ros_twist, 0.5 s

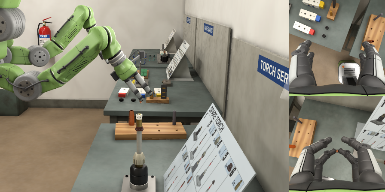R 541 -325 1051, 59 -4 -81, -7 -100 0, 23, tips 18 -20 147, 18 19 147, -18 11 146, -18 -10 146. L 535 274 1095, 46 0 -89, 0 -100 0, 126, tips 18 74 147, 18 -74 147, -18 -74 147, -18 74 147. Base. Camera 177 -1447 1363, 30 92 -26, 95 -31 1

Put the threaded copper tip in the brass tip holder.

right_twist: {linear: {x: -0.079, y: -0.239, z: 0.058}, angular: {x: 0.01, y: 0.00, z: -0.12}}
right_gripper: {position: 0.023}
right_thumb: {thumb_x: 0.000, thumb_y: 0.000, thumb_z: 0.000}
right_index: {index_x: 0.000, index_y: 0.000, index_z: 0.000}
right_middle: {middle_x: 0.000, middle_y: 0.000, middle_z: 0.000}
right_ring: {ring_x: 0.000, ring_y: 0.000, ring_z: 0.000}
left_twist: {linear: {x: 0.000, y: -0.001, z: 0.000}, angular: {x: 0.00, y: 0.00, z: 0.00}}
left_gripper: {position: 0.126}
left_thumb: {thumb_x: 0.000, thumb_y: 0.000, thumb_z: 0.000}
left_index: {index_x: 0.000, index_y: 0.000, index_z: 0.000}
left_middle: {middle_x: 0.000, middle_y: 0.000, middle_z: 0.000}
left_ring: {ring_x: 0.000, ring_y: 0.000, ring_z: 0.000}
cmd_vel: {linear: {x: 0.000, y: 0.000}, angular: {z: 0.000}}
